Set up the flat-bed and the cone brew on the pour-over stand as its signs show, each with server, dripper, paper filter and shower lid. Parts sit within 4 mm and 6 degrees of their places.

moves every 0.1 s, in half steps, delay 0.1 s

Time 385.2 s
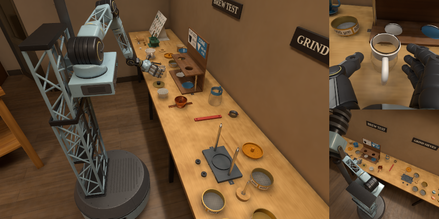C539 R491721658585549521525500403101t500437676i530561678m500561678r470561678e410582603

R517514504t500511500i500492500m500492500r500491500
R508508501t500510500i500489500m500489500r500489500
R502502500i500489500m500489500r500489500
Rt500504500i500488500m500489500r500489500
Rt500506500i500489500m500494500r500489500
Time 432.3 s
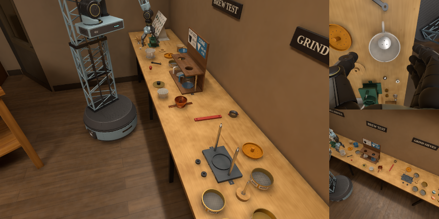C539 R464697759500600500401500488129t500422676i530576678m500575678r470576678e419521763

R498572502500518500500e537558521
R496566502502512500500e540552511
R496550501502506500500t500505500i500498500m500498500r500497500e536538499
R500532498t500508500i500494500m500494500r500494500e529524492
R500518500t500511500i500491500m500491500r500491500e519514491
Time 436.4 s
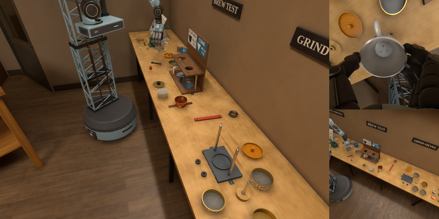C539 R491677725499600502480502402103t500433676i530551678m500560678r470550678e432509725

R541470444502440500500
R542470448502440500500
R541472446502438498500
R539476444502438498500
R539478444500440500500
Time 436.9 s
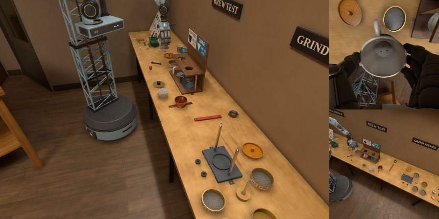C539 R502670710499600503538503408103t500433676i530551678m500560678r470550678e435507707

R537478447500440500500
R537482447502438500500
R535484445502438498500
R533486447502440498500
R532486453500440500500
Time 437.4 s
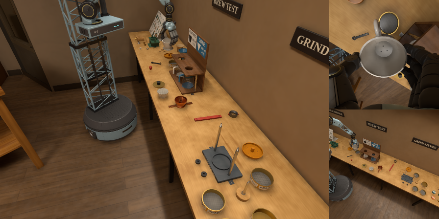C539 R512665695498600502583503445103t500433676i530551678m500560678r470550678e438508691

R530488454500438500500
R529490456502438500500
R527492456502440500500
R525492458500440498500
R525492460500438498500
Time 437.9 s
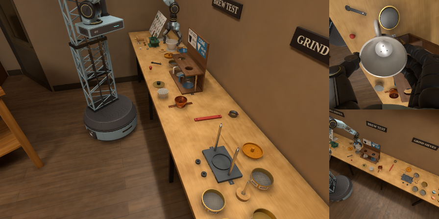C539 R520663684497600501600503495103t500433676i530551678m500560678r470550678e441511680

R523492463500438500500
R523496461500438500500
R523496463502438498500
R522494465502438498500
R520494467500438500500
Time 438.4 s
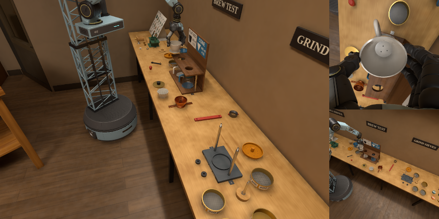C539 R527661672498600500582502557103t500433676i530551678m500560678r470550678e442516664

R520496469500440500500
R522496467500440498500
R518498465500438500500
R518496465500438500500
R518498469500440498500
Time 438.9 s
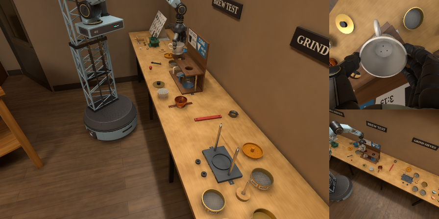C539 R532661663498600498536502593103t500433676i530551678m500560678r470550678e443521653

R516498472500442498500
R513498478500454500500
R510498485500470500500
R503500494500486500500
R500496498500496500500
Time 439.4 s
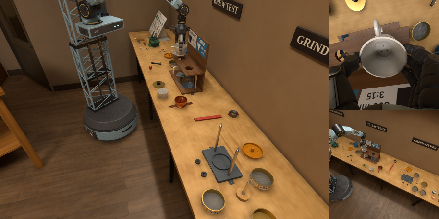C539 R535661658499600498500502600103t500433676i530551678m500560678r470550678e443525646

hold
hold
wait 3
R500498502
R501498504500498500500
hold
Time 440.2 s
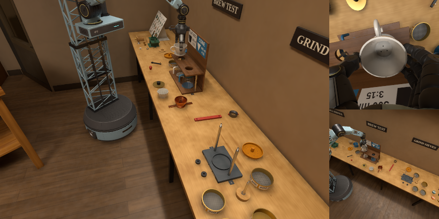C539 R535660658499600498500502600103t500433676i530551678m500560678r470550678e443525647

hold
hold
R504506498
R510514497
R516522498502502500500
R518530498
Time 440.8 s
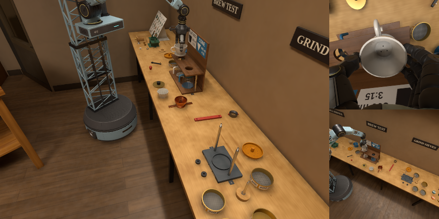C539 R537663658499600498499502600103t500433676i530551678m500560678r470550678e445528646

R512532496
R508528497
R502522500
R498518500
R498514500
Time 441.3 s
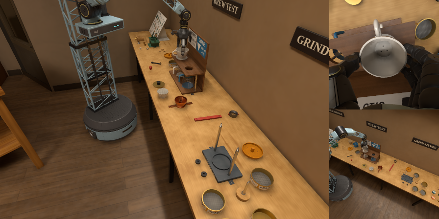C539 R540670657499600499500501600103t500433676i530551678m500560678r470550678e448533646

R498510500t500514501i500491500m500493500r500491499
R500506500t500505501i500497500m500498500r500497500
Rt500499500i500501500m500501500r500501500
hold
Rt500499500i500501500m500501500r500501500
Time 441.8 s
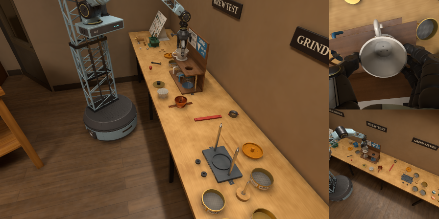C539 R540672657499600498500502600106t500431676i530553678m500561678r470552678e449534646

Ri500501500m500501500r500501500
Rt500497500i500503500m500503500r500503500
Rt500495500i500508500m500506500r500509500
Rt500494500i500514500m500509500r500515500
R500500502t500493500i500515500m500511500r500516500
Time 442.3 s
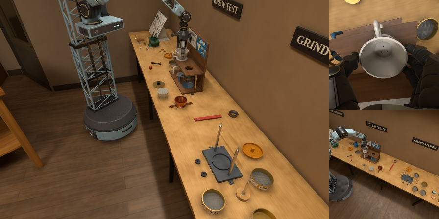C539 R540673657499600499500501600117t500427676i530561678m500567678r470561679e449534646

Rt500496500i500511500r500512500
Rt500499500m500503500r500506499
Rt500502500
R498496498m500498500
R498488500
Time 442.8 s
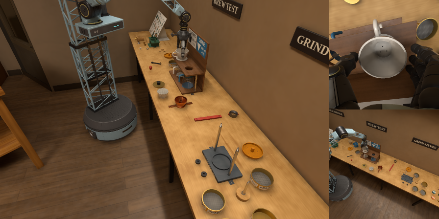C539 R540673657499600499500501600125t500426676i530571678m500573678r470572678e449534646

R500478500
R498462502500498500500
R497450510502494498500t500498500i500503500m500502500r500502500
R489444536503482496500t500497500i500504500m500503500r500503500
R480448563505468493500t500497500r500503500
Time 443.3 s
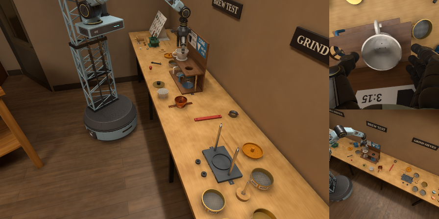C539 R539662661501600500493500600126t500424676i530574678m500574678r470573678e444527646

R479466585505460493500
R481490601503458496500
R483514615502456498500
R487528621499452496500e524516531
R490538622498452496500
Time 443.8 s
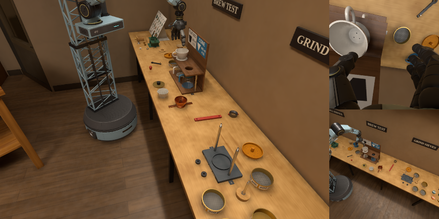C539 R534661690505600503454500589129t500423676i530575678m500575678r470575678e444524652

R495544620498454498500
R505548618498456500500
R515550617498454500500
R523552616498452500500
R531552613498454500500
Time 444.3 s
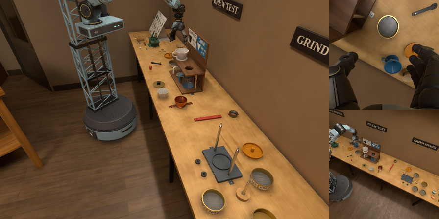C539 R537674722504600502420502560129t500423676i530575678m500575678r470575678e458538667

R539552612498454500500
R542552609498454500500
R544552605498454502500
R545550597498458502500
R536540576498468500500
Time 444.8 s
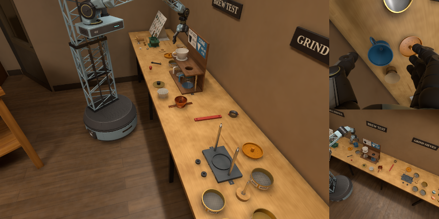C539 R549688751500600501402500520129t500423676i530575678m500575678r470575678e471563687

R525526549500478498500
R513510523500488498500
hold
hold
hold
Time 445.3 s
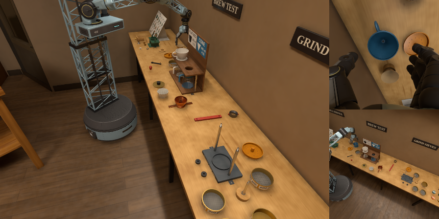C539 R553692758500600500400500510129t500423676i530575678m500575678r470575678e473570694

hold
hold
R500498498
R499498496
hold
R500500498
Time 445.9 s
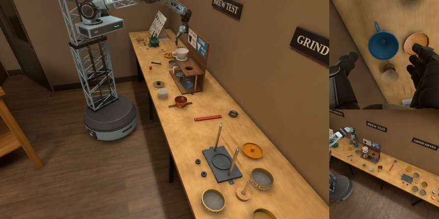C539 R553692757500600500400500510129t500423676i530575678m500575678r470575678e473570693

hold
R500502500
R500516500500504500500
R500534500500506500500
R502556502500510500500
R504572501500512500500
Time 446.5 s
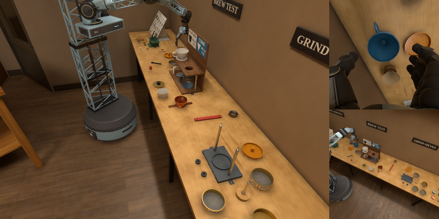C539 R553697757500600500401500513129t500423676i530575678m500575678r470575678e474575695

R502570502500508500500
R500558500500504498500t500504500i500499500m500499500r500498500
R500540500t500507500i500496500m500496500r500494500
R500524500t500510500i500492500m500492500r500491500
R500510502t500510500i500490500m500490500r500490500
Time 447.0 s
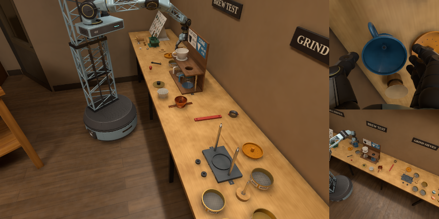C539 R554713758500600500402500519122t500427676i530573678m500573678r470571678e475584698

Rt500508500i500489500m500489500r500489500
Rt500506500i500489500m500489500r500489500
Rt500505500i500489500m500489500r500489500
Rt500494500i500489500m500502500r500489500
R499500496i500489500r500488500
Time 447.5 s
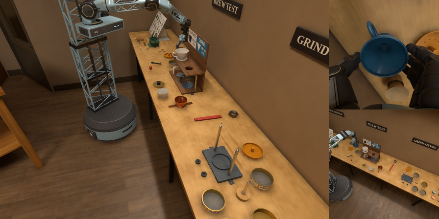C539 R554713758500600500402500519103t500435676i530556678m500561678r470555678e475585698

Ri500495500r500496500
Rt500509500i500500499m500496500
Rt500516501i500499500m500492500r500499500
R500496500t500520500i500495500m500490500r500495500
R498484500t500516500i500492499m500492500r500492499
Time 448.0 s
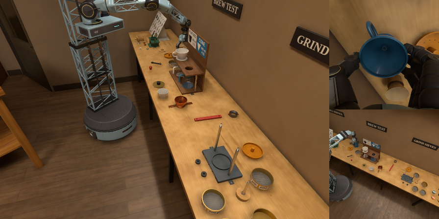C539 R554714758500600500402500519101t500435676i530552678m500559678r470550678e475585698

R498468500t500517500i500487499m500489500r500488499e498482488
R500448500r500488499
R500434500
R500442502
R498460502
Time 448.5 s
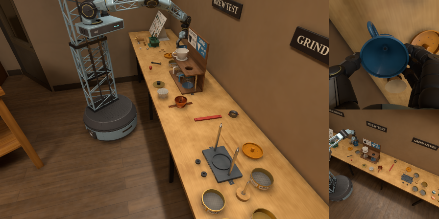C539 R554702758501600500402501519099t500436676i530551678m500558678r470548678e474576695

R498480500
hold
R500496498
R500498498
hold
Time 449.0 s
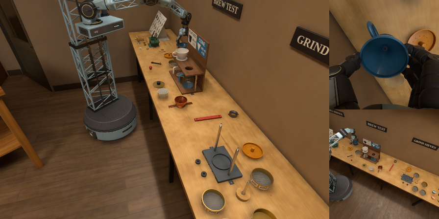C539 R553699758500600500402500519099t500436676i530551678m500558678r470548678e474574695

hold
R500498500
hold
R498498502
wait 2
R500498498
R494492489500504500500
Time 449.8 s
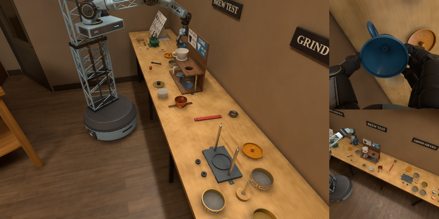C539 R553699758500600500402500519099t500436676i530551678m500558678r470548678e474575695

R486478474500510500500
R477456449500518500500
R464438424498528502500
R457426405498534502500
R456424397498536502500
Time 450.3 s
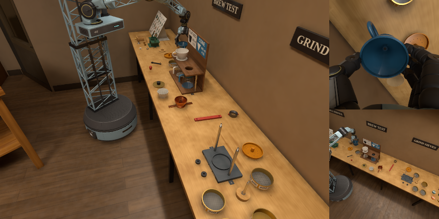C539 R547689745500600499406500535099t500436676i530551678m500558678r470548678e469557683

R460424394498536502500e456410427
R462424394498538502500e453416430
R466424392498538502500
R468426391498536502500
R473430387498536502500
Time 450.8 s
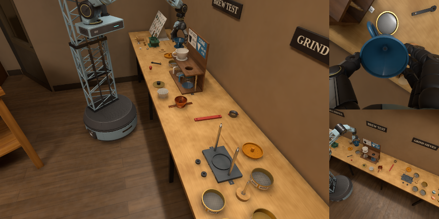C539 R537668717500600498424501565099t500436676i530551678m500558678r470548678e455533665

R479432384498538502500
R487434381498538502500
R494438380498536502500
R504446378498534502500
R514452377496534502500
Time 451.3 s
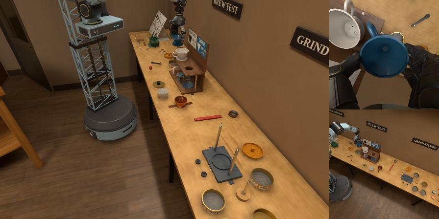C539 R532651685499600498451501587099t500436676i530551678m500558678r470548678e441520651

R522464376496532501500
R528478373498534500500
R530492371498534500500
R529508369498534500500
R530522373498536498500
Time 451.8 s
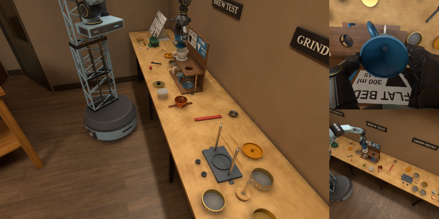C539 R538645650497600497481502598099t500436676i530551678m500558678r470548678e439524641

R530536377498536498500
R529546383498534498500
R527556386496534499500
R522552404496528499500
R518542433498520498500
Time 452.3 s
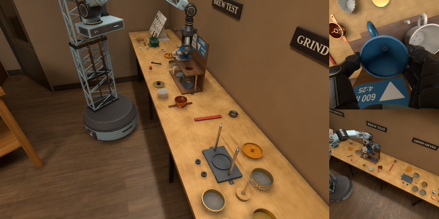C539 R545657617496600497514504599099t500436676i530551678m500558678r470548678e445540632

R511524464498512498500
R504508487
hold
R498498502
hold
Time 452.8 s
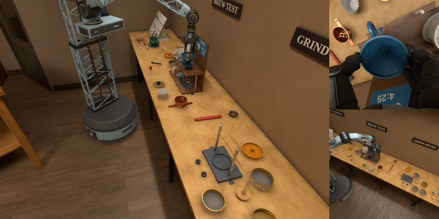C539 R547661610497600496521504598099t500436676i530551678m500558678r470548678e446544630

hold
hold
R502498504
hold
hold
hold
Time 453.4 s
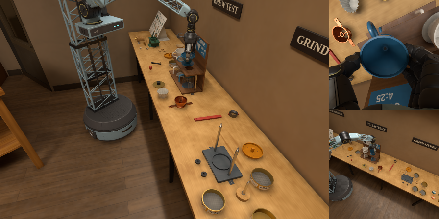C539 R548662610497600496521504598099t500436676i530551678m500558678r470548678e447544631

R504504501
R508512503
R515522504
R516526502498500500500
R512528502
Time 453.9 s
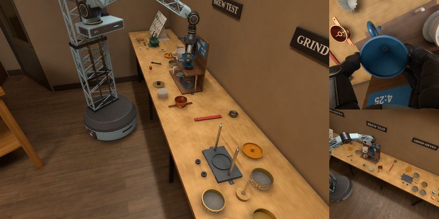C539 R550665611497600496521504598099t500436676i530551678m500558678r470548678e450549632

R506526501
R502520500500500500500
R498518498
R498514500
R500508502t500513500i500492500m500493500r500493500
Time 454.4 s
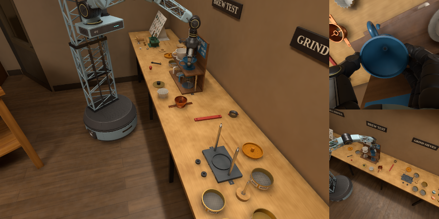C539 R551672611496600496521505598099t500436676i530551678m500558678r470548678e452553632

R500504502t500504500i500497500m500498500r500498500
Rt500499500i500501500m500501500r500501500
R498500498
Ri500501500m500501500r500501500
R498500498t500499500i500501500m500501500r500501500
Rt500498500i500503500m500503500r500503500
Rt500494500i500509500m500507500r500509500
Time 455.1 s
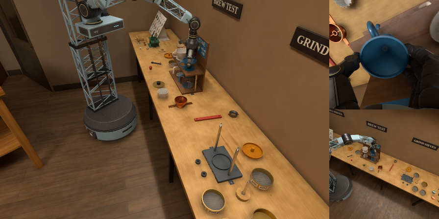C539 R551673611496600496521505598104t500433676i530553678m500560678r470550678e452554632

Rt500493500i500514500m500509500r500517500
Rt500490500i500515500m500510500r500518500
Rt500492500i500511500m500508500r500513500
Rt500496500m500504500
Rt500501500m500501500
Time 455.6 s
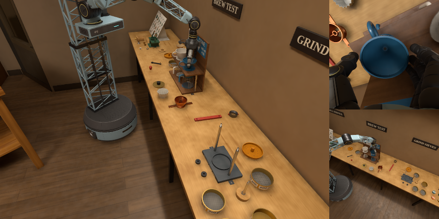C539 R551673611496600496521505598127t500423676i530571678m500573678r470571678e452554632

R500500502t500503500m500499500
R500494502t500502500e499502496
R500484500e496496497
R498468498e492484497
R496450501502498500500
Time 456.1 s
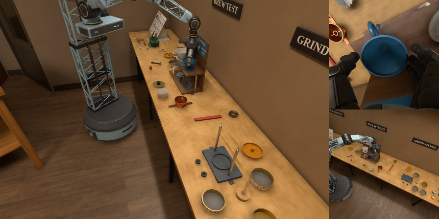C539 R551670611496600496521505598123t500426676i530572678m500572678r470571678e451552631

R482440498508492497500t500503500i500497500m500497500r500497500
R457440494517484492500t500505500i500496500m500495500r500495500
R435456482519482491500i500496500
R421484468515486492500i500496500m500495500r500495500
R416516456507488495500t500502500i500496500r500497500
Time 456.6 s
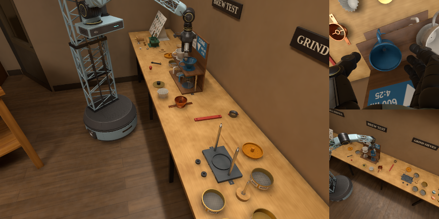C539 R539658608502600506509494599114t500430676i530567678m500567678r470567678e435538620

R406540442502492500500t500502500
R403556434498496502500t500499500i500500499
R406568431494498503500t500504500i500498500m500497500r500497500
R414576430494498503500t500501500i500499500m500499500r500499500
R423582431494496503500t500502500m500499500
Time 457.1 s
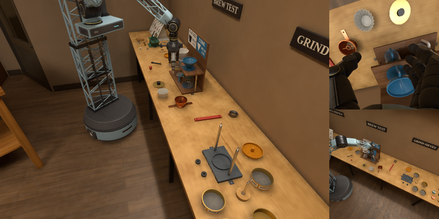C539 R514674591501600504504496600109t500432676i530564678m500564678r470564678e423536609

R431590434494496501500t500501500m500501500r500501500
R439596437494498501500
R453584448496498502500
R469562460498498502500
R483536476498498500500
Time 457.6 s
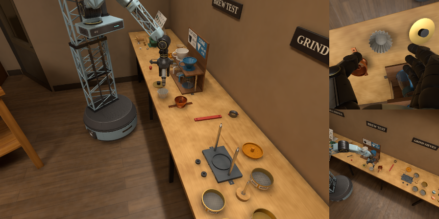C539 R499696575500600501501499600109t500433676i530564678m500564678r470564678e420547600

R493512491
R498502500
hold
hold
R500514500
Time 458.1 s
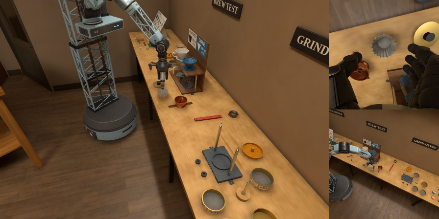C539 R498698574500600500501500600109t500433676i530564678m500564678r470564678e420548600

R502534502
R504560501
R504572501
R500572502
R500558500t500502500i500498500m500498500r500498500
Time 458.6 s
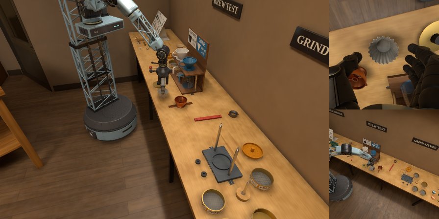C539 R499714574499600500501500600109t500433676i530564678m500564678r470564678e425559598

R500540500t500506500i500495500m500495500r500495500
R500524500t500509500i500491500m500491500r500491500
R500512500t500511500i500489500m500490500r500490500
Rt500509500i500489500m500489500r500489500
Rt500507500i500495500m500495500r500495500
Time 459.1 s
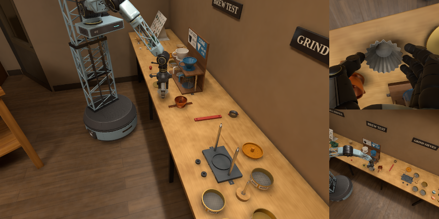C539 R499720574500600500501500600087t500443676i530552678m500553678r470553678e427564597

Rt500506500i500495500m500495500r500495500
Rt500495500i500499500m500499500r500499500
R498500498t500495500
Rt500499500i500497500m500495500r500497500
Rt500502500
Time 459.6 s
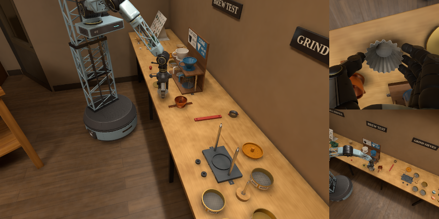C539 R499720574500600500501500600087t500441676i530549678m500552678r470549678e427564597

hold
R500496500
R500486500
R500470500
R500450500
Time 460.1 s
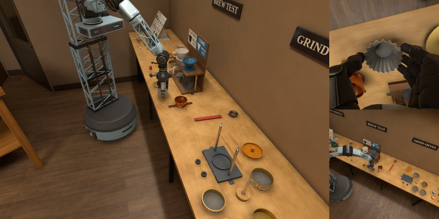C539 R499717574500600500501500600086t500442676i530547678m500550678r470547678e426561598

R500438500
R500446500
R500462500
R500482500
hold
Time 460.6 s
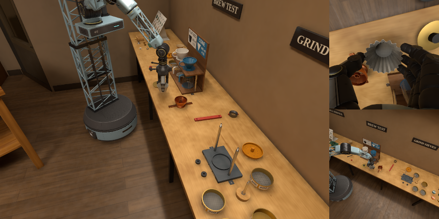C539 R499705574500600500501500600086t500442676i530547678m500550678r470547678e423553599

hold
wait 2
R504486516
R513468535
R522446560
R530432579
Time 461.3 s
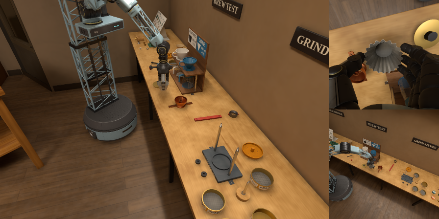C539 R501701579500600500501500600086t500442676i530547678m500550678r470547678e424547603

R534422590
R534418592
R536418590
R536418590
R534418588
